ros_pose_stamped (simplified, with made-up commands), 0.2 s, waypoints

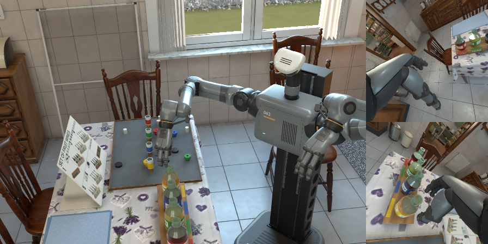R 532 -322 235, 1 -3 -100, 90 44 -1, 63, tips 16 7 124, 27 86 125, 6 87 124, -13 41 64. L 461 299 458, 1 -1 -100, -99 17 -1, 96, tips 17 13 122, 29 -106 123, 6 -107 125, -18 -107 121. Base. Camera 1533 725 1321, -62 -58 -53, -66 75 -4
right_pose: {position: {x: 0.5317, y: -0.3224, z: 0.2352}, orientation: {x: 0.530, y: 0.848, z: -0.012, w: 0.012}}
right_gripper: {position: 0.0634}
right_thumb: {thumb_x: 0.0164, thumb_y: 0.0067, thumb_z: 0.1238}
right_index: {index_x: 0.0272, index_y: 0.0862, index_z: 0.1247}
right_middle: {middle_x: 0.0056, middle_y: 0.0871, middle_z: 0.1244}
right_ring: {ring_x: -0.0132, ring_y: 0.0411, ring_z: 0.0639}
left_pose: {position: {x: 0.4615, y: 0.2990, z: 0.4583}, orientation: {x: -0.644, y: 0.765, z: -0.006, w: 0.002}}
left_gripper: {position: 0.0960}
left_thumb: {thumb_x: 0.0169, thumb_y: 0.0127, thumb_z: 0.1220}
left_index: {index_x: 0.0291, index_y: -0.1060, index_z: 0.1235}
left_middle: {middle_x: 0.0056, middle_y: -0.1069, middle_z: 0.1246}
left_ring: {ring_x: -0.0180, ring_y: -0.1070, ring_z: 0.1210}
base: {forward: 0.0000, left: 0.0000, turn_left: 0.000}

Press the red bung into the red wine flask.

right_pose: {position: {x: 0.5186, y: -0.3750, z: 0.2463}, orientation: {x: 0.568, y: 0.823, z: -0.012, w: 0.009}}
right_gripper: {position: 0.0659}
right_thumb: {thumb_x: 0.0164, thumb_y: 0.0055, thumb_z: 0.1239}
right_index: {index_x: 0.0274, index_y: 0.0869, index_z: 0.1246}
right_middle: {middle_x: 0.0056, middle_y: 0.0878, middle_z: 0.1244}
right_ring: {ring_x: -0.0132, ring_y: 0.0402, ring_z: 0.0663}
left_pose: {position: {x: 0.4609, y: 0.2983, z: 0.4587}, orientation: {x: -0.644, y: 0.765, z: -0.006, w: 0.002}}
base: {forward: 0.0001, left: 0.0000, turn_left: 0.000}
